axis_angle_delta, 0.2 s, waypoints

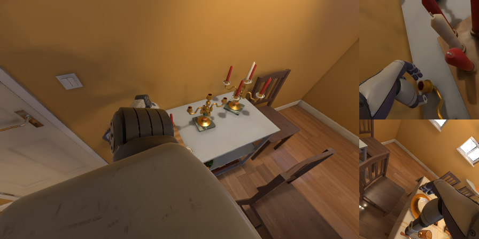R 487 -364 1316, 1 1 -100, 100 4 1, 96, tips 15 -12 123, 21 106 124, 4 106 125, -13 107 122, -28 104 102. L 158 769 856, -28 18 -94, -93 -30 22, 44, tips 15 -18 124, 23 -77 126, 6 -77 125, -10 -41 66, -22 -39 60. Base. Head 66 50. Camera 81 71 1600, 26 59 -77, 92 -40 0

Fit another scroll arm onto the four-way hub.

right position: 0.0 0.0 0.0
left position: -0.2 0.1 -1.2; rotation: 0.96 -0.23 -0.17 0.1; gripper: 4.4; thumb: 0.0 0.0 0.0; index: 0.0 0.0 0.0; middle: 0.0 0.0 0.0; ring: 0.0 0.0 -0.1; little: 0.0 0.0 0.0
base: 0.0 0.0 0.0
head: -0.1 0.0
